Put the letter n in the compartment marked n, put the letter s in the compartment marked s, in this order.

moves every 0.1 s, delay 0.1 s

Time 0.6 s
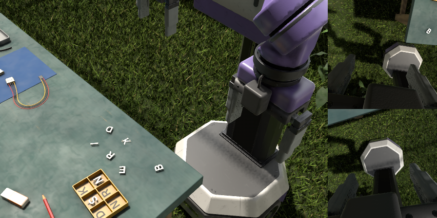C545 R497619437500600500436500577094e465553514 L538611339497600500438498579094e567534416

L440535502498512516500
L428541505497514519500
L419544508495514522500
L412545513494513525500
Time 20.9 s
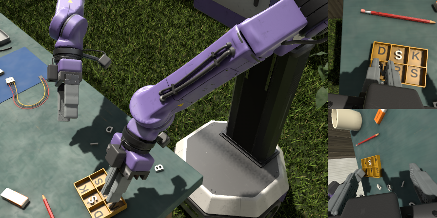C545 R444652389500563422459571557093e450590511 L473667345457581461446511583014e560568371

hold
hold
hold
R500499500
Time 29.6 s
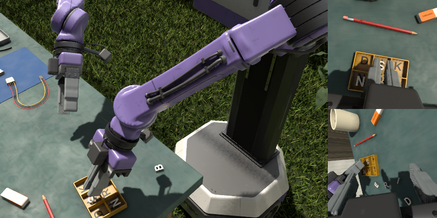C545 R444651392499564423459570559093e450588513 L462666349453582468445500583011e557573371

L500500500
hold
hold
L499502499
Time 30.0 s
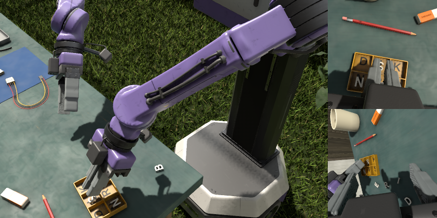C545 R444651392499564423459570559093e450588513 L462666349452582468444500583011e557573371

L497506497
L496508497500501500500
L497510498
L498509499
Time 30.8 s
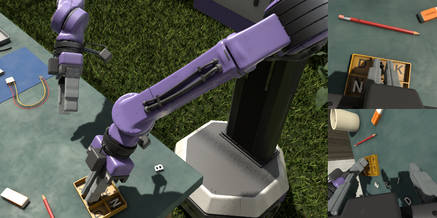C545 R444651392499564423459570559093e450588513 L461670348452582469445500584011e555576371

hold
hold
L500500500500500500507
hold
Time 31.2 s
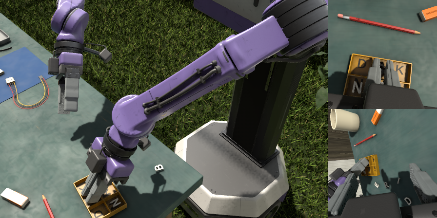C545 R444651392499564423459570559093e450588513 L461671348452582469445500584011e555577371

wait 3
L500503500
L500506500
L500508500
L500510500
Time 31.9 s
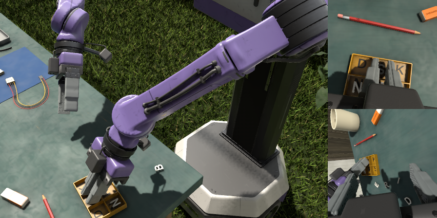C545 R444651392499564423459570559093e450588513 L461671348452582469445500584015e555577371

L500512500
L501513500
L501509500
L501505500
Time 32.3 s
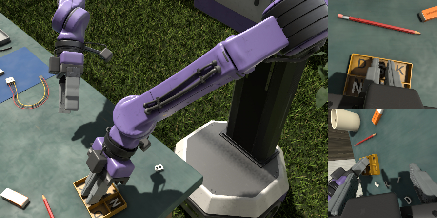C545 R445650392498564423459570559093e449588513 L460671348451581468445500584014e554577371

L501504500
hold
hold
L500507500
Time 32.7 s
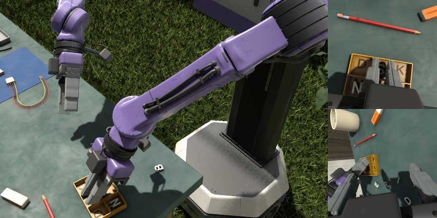C545 R444651392499564423459570559093e449588514 L460672348451581468445500584015e554577371

L500511500
L500512500
L500513500
L501508500
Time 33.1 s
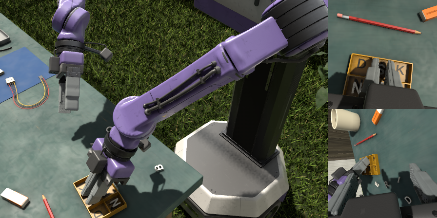C545 R445650392498564423459570559093e450588513 L460672348451581468445500584014e554578371

L501503500
L501501500
hold
hold
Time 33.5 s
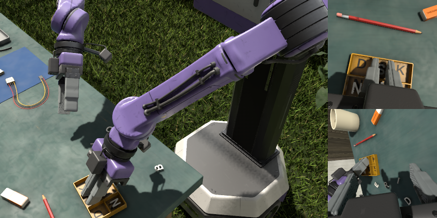C545 R444651392499564423459570559093e450588513 L460672348452582468445500584015e554577371

hold
L500501501500500500494
hold
L500501500500500500495
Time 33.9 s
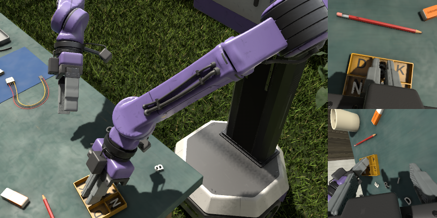C545 R444651392499564423459570559093e450588514 L461672348452582468445500584012e554577371

hold
L500498500500500499495
L500493500
L500489500
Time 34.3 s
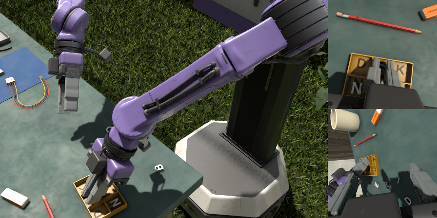C545 R444651392499564423459570559093e450588513 L461672348452582468445500584012e554577371

L500486500
L502486507
L504488520
L507494532
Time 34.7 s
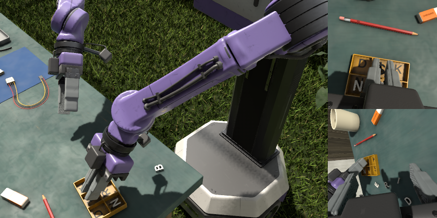C545 R444651392499564423459570559093e450588513 L461668349452582468445500584012e555575371

L508500537
L507504531
L504504519
hold
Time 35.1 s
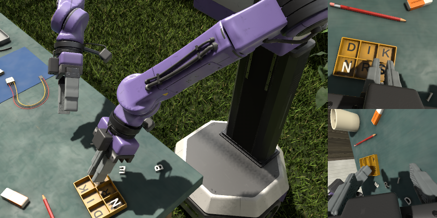C545 R444651392499564423459570559093e450588513 L463668359452582468445501584012e555570374

L501501502501500500500
L500500501
hold
hold
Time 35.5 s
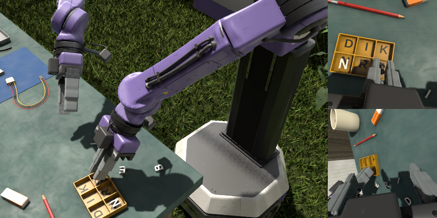C545 R444651392499564423459570559093e449588514 L463668360452582469445500584012e554570374

L500503500
L500506500
L500508500
L500507500
L500506500
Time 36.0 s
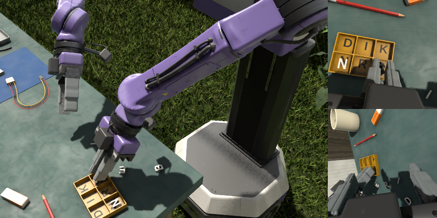C545 R444651392499564423459570559093e450588513 L463669360452582469445500584012e554571374

L500505500
hold
hold
hold
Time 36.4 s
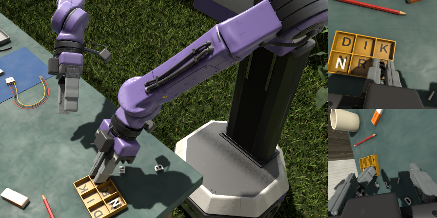C545 R444651392499564423459570559093e450588513 L463671360452582469445500584012e553572374

hold
L500499500500500500510
L500500500500500500506
hold
L500500500
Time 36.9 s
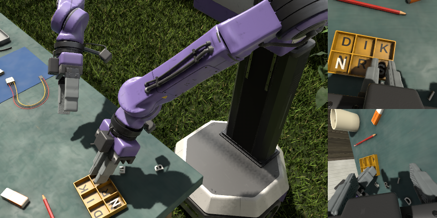C545 R444651392499564423459570559093e450588513 L463671360452582469445500584016e553572374

L500500501500500500496
hold
hold
hold
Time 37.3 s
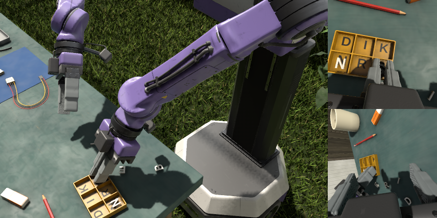C545 R444651392499564423459570559093e450588513 L463671361452582469445500584011e553572374

L500497500
L500494500
L500490500
L500488500
L502484500
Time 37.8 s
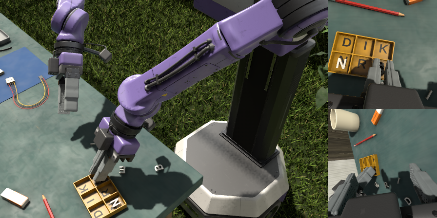C545 R444651392499564423459570559093e450588513 L463669361452582469445500584011e554571375

L504479502
L508471504500500500540
L513463508500500500540
L518457512500500500540
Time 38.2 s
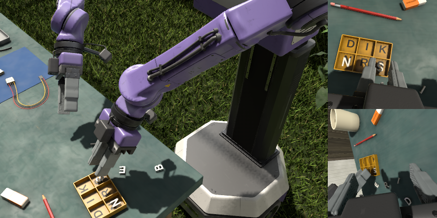C545 R444651392499564423459570559093e450588513 L464662361452582469445500584040e556567375

L522454515500500500540
L522458515500500500540
L520466513500500500511
L515477510
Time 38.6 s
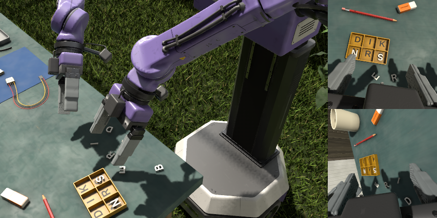C545 R444651392499564423459570559093e449588514 L471648366452582469445500584094e565556375

hold
hold
hold
hold
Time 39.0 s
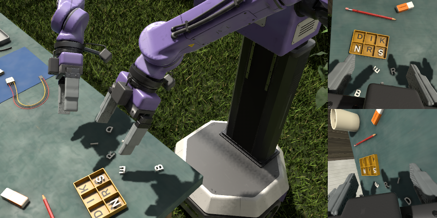C545 R444651392499564423459570559093e450588514 L474644368452582469446500584094e570552376

hold
hold
hold
hold
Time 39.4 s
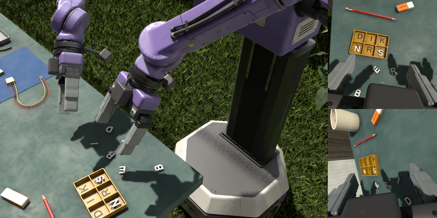C545 R444651392499564423459570559093e449588514 L474644368452582469445500584094e570552376

hold
hold
hold
hold
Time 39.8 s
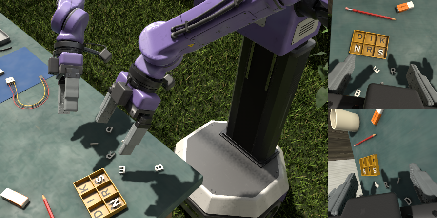C545 R444651392499564423459570559093e450588513 L474644368452582469445500584094e570552376

done
